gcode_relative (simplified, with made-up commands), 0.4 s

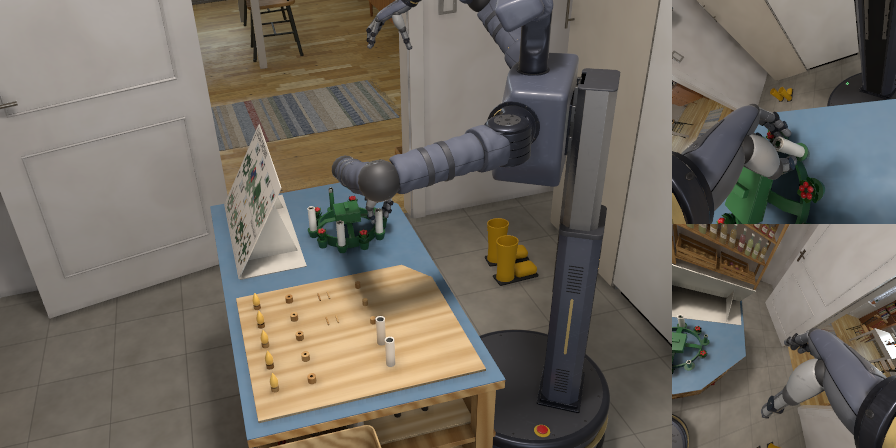R 481 -167 480, 0 0 -100, 100 0 0, 96, tips 15 -12 123, 21 106 124, 4 106 125, -13 107 122, -28 104 102. L 435 128 77, 0 0 -100, 38 92 0, 31, tips 14 -24 124, 24 -69 125, 6 -70 125, -10 -41 61, -22 -40 56. Base. Camera -154 1746 1161, 35 -77 -54, -93 -36 -8

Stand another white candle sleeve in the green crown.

T2 G91 G1 X0.2 Y0.0 Z4.9
T2 M100 (ring) 0.0 0.2 2.9
T2 M100 (little) 0.9 0.2 2.4
